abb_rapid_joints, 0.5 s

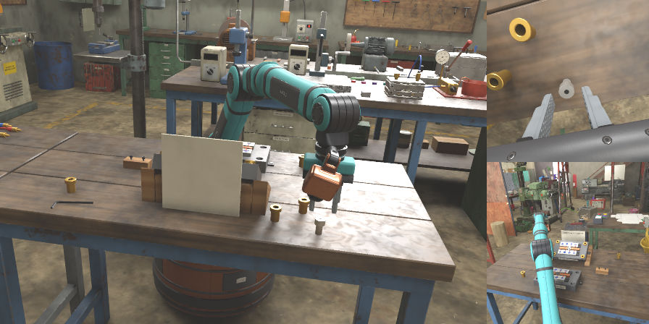R joints -40 33 57 0 90 28, 763 581 73, 0 0 -100, -20 98 0, 41. Base. Camera 1677 691 524, -88 -30 -36, -34 94 5
MoveAbsJ [-39.6,32.6,57.3,0.1,89.7,27.9], vmax, fine, tool0;
g_MoveTo 40.5;
Set_base [0.0,0.0,0.0];

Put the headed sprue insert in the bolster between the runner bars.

MoveAbsJ [-39.4,32.4,60.3,0.1,86.8,27.7], vmax, fine, tool0;
Set_base [-0.1,-0.2,0.0];
